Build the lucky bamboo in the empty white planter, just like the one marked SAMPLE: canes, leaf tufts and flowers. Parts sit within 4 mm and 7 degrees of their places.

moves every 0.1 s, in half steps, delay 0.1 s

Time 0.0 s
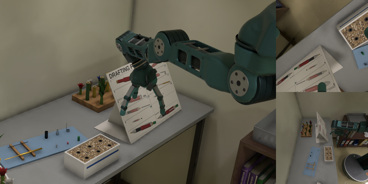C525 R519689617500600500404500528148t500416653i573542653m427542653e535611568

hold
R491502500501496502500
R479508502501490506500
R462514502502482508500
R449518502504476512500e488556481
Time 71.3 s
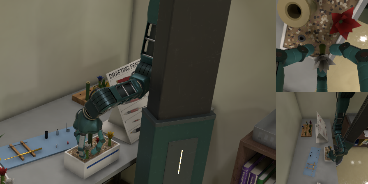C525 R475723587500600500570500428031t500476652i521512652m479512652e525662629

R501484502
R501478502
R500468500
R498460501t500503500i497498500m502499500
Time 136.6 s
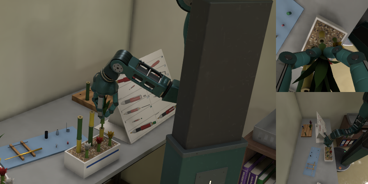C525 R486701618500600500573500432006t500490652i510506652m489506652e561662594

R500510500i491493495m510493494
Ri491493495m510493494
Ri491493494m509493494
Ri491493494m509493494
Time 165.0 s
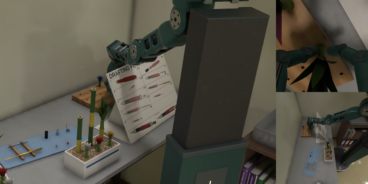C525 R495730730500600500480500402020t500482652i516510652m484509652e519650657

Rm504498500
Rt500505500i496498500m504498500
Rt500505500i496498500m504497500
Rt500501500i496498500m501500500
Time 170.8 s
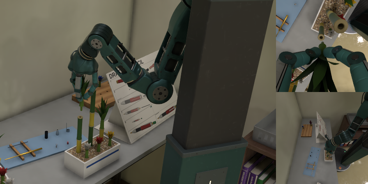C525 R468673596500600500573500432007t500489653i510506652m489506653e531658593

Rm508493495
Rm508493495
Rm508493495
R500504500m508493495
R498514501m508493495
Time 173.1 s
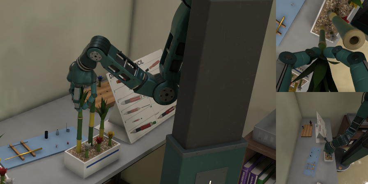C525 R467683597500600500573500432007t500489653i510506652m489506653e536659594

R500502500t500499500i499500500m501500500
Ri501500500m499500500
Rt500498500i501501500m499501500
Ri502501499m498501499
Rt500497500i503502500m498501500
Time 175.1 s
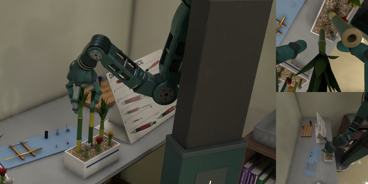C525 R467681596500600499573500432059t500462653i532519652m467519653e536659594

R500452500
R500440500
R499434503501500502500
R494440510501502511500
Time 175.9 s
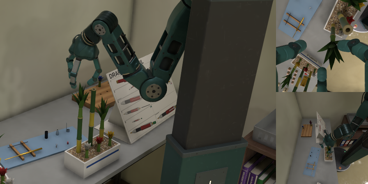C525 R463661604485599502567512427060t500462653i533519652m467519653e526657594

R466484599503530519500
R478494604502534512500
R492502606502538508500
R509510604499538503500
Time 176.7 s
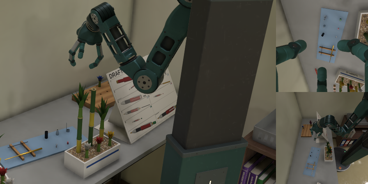C525 R464661646479597511523516404060t500461653i533519652m467519653e523655606

R573526575492530484500
R578524572489528483500
R581522573487526484500
R579516576488526486500
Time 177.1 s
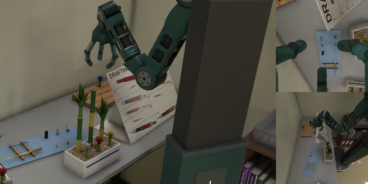C525 R480667661492600506503506400060t500461653i533519652m467519653e525655612

R573510579490524489500
R558500580494524492500
R542492575497522495500
R524490558501518497500
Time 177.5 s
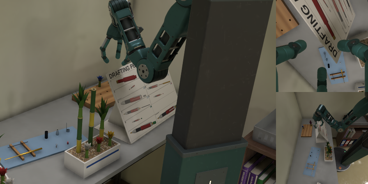C525 R494668677499600499486499401060t500461653i533519652m467519653e527653621

R512492539502512499500
R505496518
R501498506
hold
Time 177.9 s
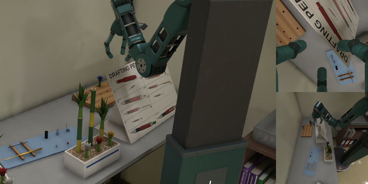C525 R497667685500600500478500402060t500461653i533519652m467519653e525651627

hold
B504500500
B516500500
B532500500
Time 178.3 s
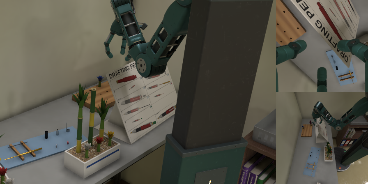C525 R497667685500600500479500402060t500461653i533519652m467519653e525651627

B545500500
B553500500
B556500500
B552500500
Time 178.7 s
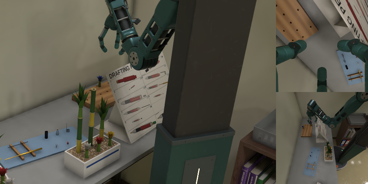C525 R489667703500600500479500402060t500461653i533519652m467519653e518651642

B541500500
B525500500
hold
hold
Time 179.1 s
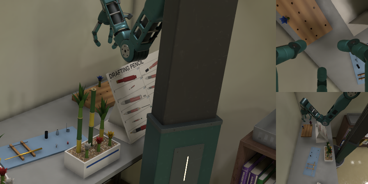C525 R482668718500600499479499402060t500461653i533519652m467519653e511651659

hold
hold
hold
hold
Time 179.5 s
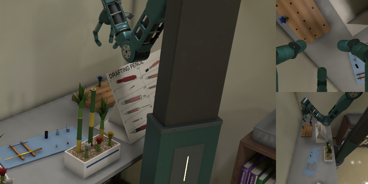C525 R483667716500600500479500402060t500461653i533519652m467519653e511651659

hold
hold
hold
R509508509500502500500
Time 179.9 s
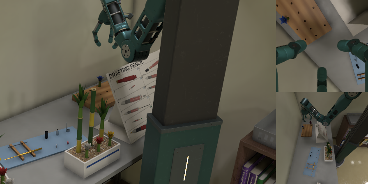C525 R482667717500600500479500402060t500461653i533519652m467519653e511651659

R518522525500504500500
R528538540500508500500
R536548551500512500500
R543554556500512500500
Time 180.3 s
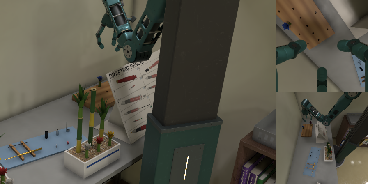C525 R487673722500600500475500403060t500461653i533519652m467519653e513651659

R549556558500512500500
R550558560500510500500
R550560562502508499500
R550560562503506501500
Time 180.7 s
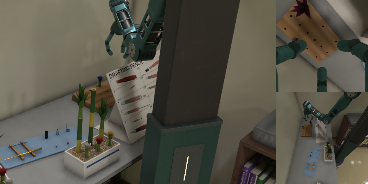C525 R496683733500600499467499405060t500461653i533519652m467519653e518651663

R550558560503504501500
R543552552502504499500
R534546543
R523536531503502501500
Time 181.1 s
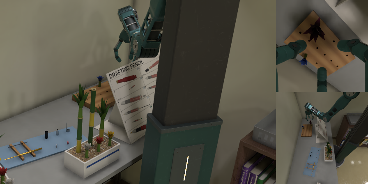C525 R507696746500600499464499407060t500461653i533519652m467519653e521649668

R514524518
R506510508
hold
R499500498
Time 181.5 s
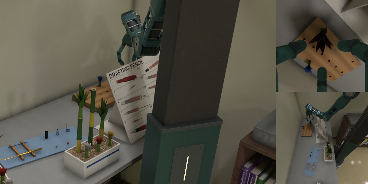C525 R510701749499600500463500407060t500461653i533519652m467519653e523648670

hold
hold
hold
R500520500
R501542502
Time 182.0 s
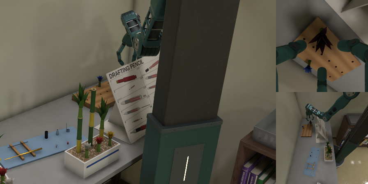C525 R509701749500600500463500407060t500461653i533519652m467519653e523648670

R502558499
R502564499
R502568499
R500568500t500503500i498499500m503498500
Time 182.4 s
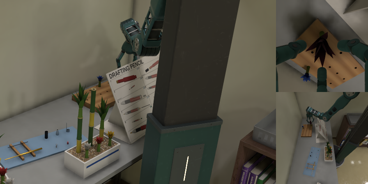C525 R510712749500600500463500407060t500461653i533519652m467519653e523648670

R500566500t500509500i493496500m508495500
R500560500t500513500i490494500m511494500
R498546501t500513500i490494500m511493500
R500530500t500513500i490494500m511494500
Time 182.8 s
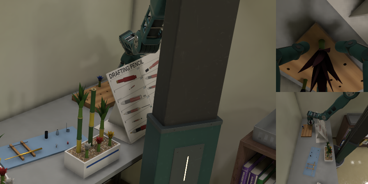C525 R510726749500600500463500407045t500470653i528516652m473515653e522646673

R500514500t500506500i491495500m506497500
Rt500505500i495497500m505497500
Rt500502499i499499499m502499499
Rt500505498i496498498m507496497
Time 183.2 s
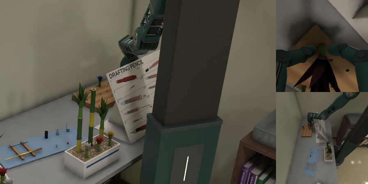C525 R510730749500600500463500407024t500480653i518510653m482510653e521645675

Rt500503500i498499500m503498500
Rt500504501i497498501m504498501
Rt500503501i498499501m503499501
Rt500505500i496498500m505497500
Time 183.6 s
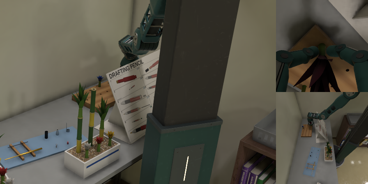C525 R510730749500600500463500407015t500485652i515509652m487508653e521645675

Rt500506500i495497500m505497500
Rt500501500m501500500
Rt500502499i499499499m503498498
Rt500506496i495497496m508495495
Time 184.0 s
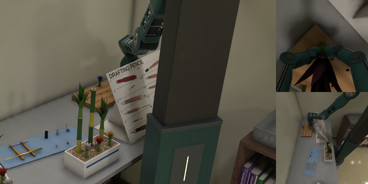C525 R510730749500600500463500407009t500488654i512507653m489506654e521645675

Rt500508496i493496495m511494494
Rm510494495
hold
Rm509495495
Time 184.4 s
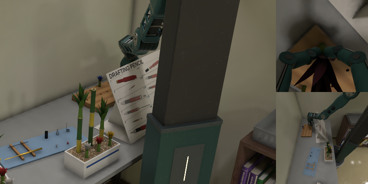C525 R510730749500600500463500407007t500489653i511507652m490506653e521645675

R500500500
hold
R500498500
R500492500
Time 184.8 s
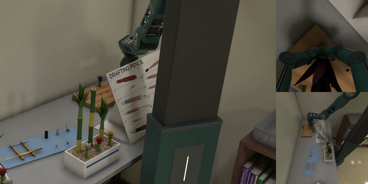C525 R510730749499600500463500407007t500489653i511507652m490506653e521645675

R500484500
R500474500
R499466498
R489462492497498499500
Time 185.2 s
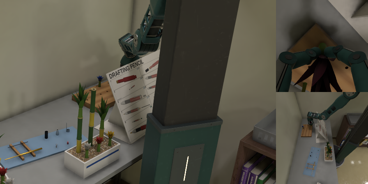C525 R510727749500600500463500407007t500489653i511507652m490506653e521646674

R476462485495496498500
R458454477495492498500
R445444468495488498500
R436436459495486498500
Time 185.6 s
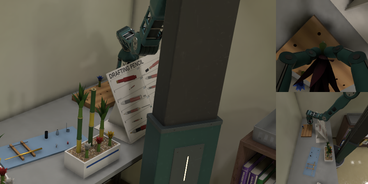C525 R505718747500600498466498406007t500489653i511507652m490506653e520648670

R432432457496484497500t500508496i492495496m510494494
R429430456496482497500t500509495i491494495m511493493
R432432457495482498500i490494495m512493493
R431432459496480500500
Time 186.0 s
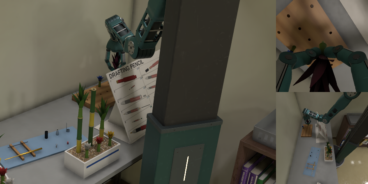C525 R491704738503600496477496403006t500489652i511507652m490506653e516650665

R430432458497480499500t500509496
R431430455498478501500
R433430454498476501500
R433430454498474501500
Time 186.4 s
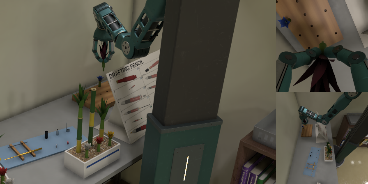C525 R476690729504600495492495400006t500489652i511506652m491505653e510649663

R433430454500472500500t500508496i492495495m510494494
R436430455501470502500t500509496i491494495m511493494
R436428455501470502500t500508496i492495495m510493494
R437426454502470504500t500507497i493496497m509494495
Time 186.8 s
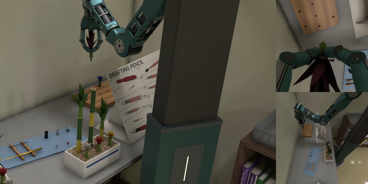C525 R462675719504600496512496401006t500489652i511506652m490506653e503646662

R437426454502472504500m509494495
R439428453502472504500m509494495
R440426455502474504500m509494495
R446432458502478504500
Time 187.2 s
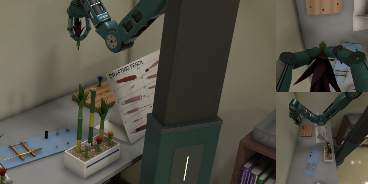C525 R450661711503600499530498405007t500489653i511507652m490506653e494642661

R454442463500482504500
R465458473499486503500
R478472484501490502500
R489486492
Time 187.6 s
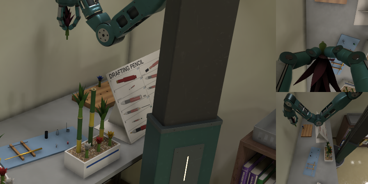C525 R439647702500600500545500411007t500489653i511507652m490506653e486636661

hold
hold
hold
B498500500
B490500500
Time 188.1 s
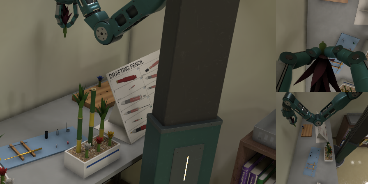C525 R437645701500600501547501412007t500489653i511507652m490506653e484635661

B479500500
B468500500
B458500500
B450500500
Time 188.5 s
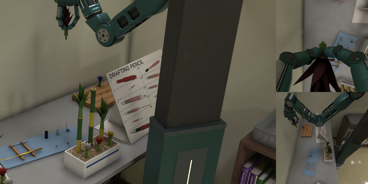C525 R440646695500600500547500412007t500489653i511507652m490506653e488635654

B442500500
B437500500
B432500499
B430500499
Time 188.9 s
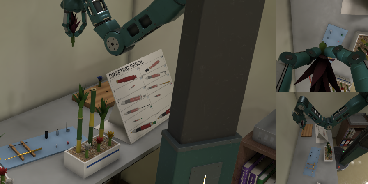C525 R450645673500600500547500412007t500489653i511507652m490506653e497635632

B430500500
B432500500
Ri493496496m508494495 B435500500
B441500500
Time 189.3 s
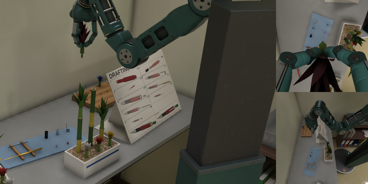C525 R462645646500600501547501412007t500489653i511507652m490506653e509635606

B448500500
B456500500
B465500500
B476500500
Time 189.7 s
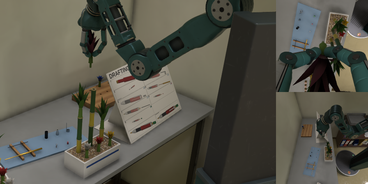C525 R472645625500600501547501412007t500489653i511507652m490506653e519635585

B487500500
hold
hold
hold
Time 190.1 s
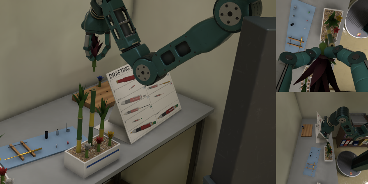C525 R475645619500600501547501412007t500489653i511507652m490506653e522635579

hold
hold
hold
R506498481500494500500m508494495
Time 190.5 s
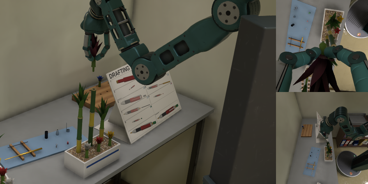C525 R474646620500600500547500412007t500489653i511507652m490506653e521635579

R510502463500488500500m508494495
R513510448500482500500m508494495
R516518440501480502500m508494495
R512522453500484500500m508494495
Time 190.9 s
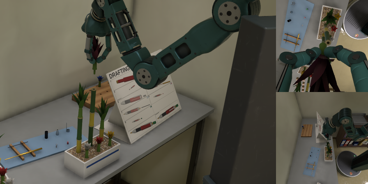C525 R476646613500600501554501416007t500489653i511507652m490506653e523638576

R507522471m508494495
R502514490497496499500m508494495
R499506498497498499500m508494495
R499502503m508494495
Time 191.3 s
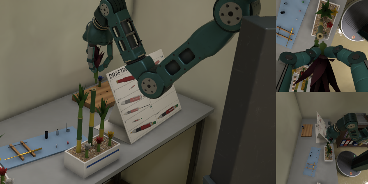C525 R478650606499600501560501420007t500489653i511507652m490506653e526643571

Rm508494495
R500500500m508494495
R498508501m508494495
R494518505m508494495
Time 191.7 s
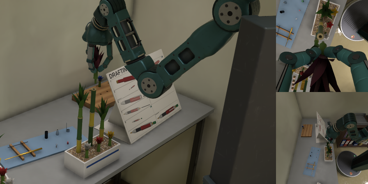C525 R478650606500600500560500420007t500489653i511506652m490506653e526643572

R495524507m508494495
R495524507m508494495
R497520504m508494495
R500516500m508494495
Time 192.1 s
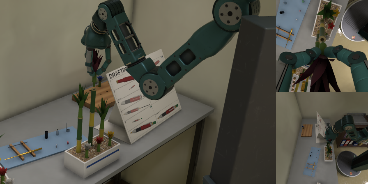C525 R476655607500600500560500420007t500489653i511506652m490506653e528644571

R502512499m508494495
R500510500m508494495
Rm508494495
Rm508494495
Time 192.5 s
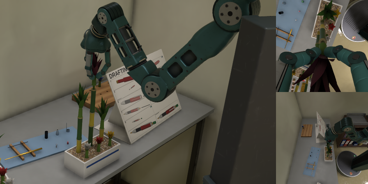C525 R476658607500600500560500420007t500489653i511507652m490506653e529645570

Rm508494495
Rm508494495
R502502499m508493495
R502506499m508493495
R500510500m508493495
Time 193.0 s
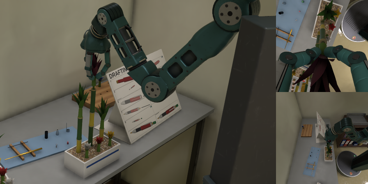C525 R476658608500600500560500420007t500489653i511507652m490506653e530645570

R500514500m508493495
R500514500m508493495
R500512500m508493495
R500508500t500505497i495497497m506495496
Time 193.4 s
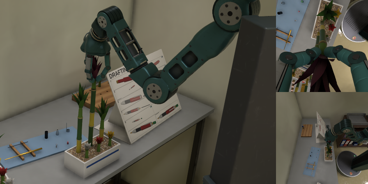C525 R476661607500600500560500420007t500489653i511507652m490506653e531646569

Rt500502499i498499499m502498499
R500502500t500499500i501500500m499500500
Rt500499500i501501500m499501500
Rt500498500i502501500m498501500
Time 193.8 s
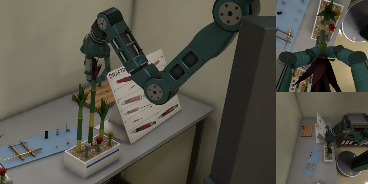C525 R476662607500600500560500420009t500488653i512507652m489506653e531646569

Rt500497500i502501500m498501500
Rt500493500i505503500m494503500
Rt500489499i509505500m491505499
Rt500486499i513508500m487507499
Rt500486500i513508500m487508500
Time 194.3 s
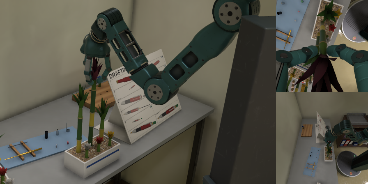C525 R476662607500600500560500420021t500481653i517510652m484509653e531646569

Ri508505500
hold
hold
hold
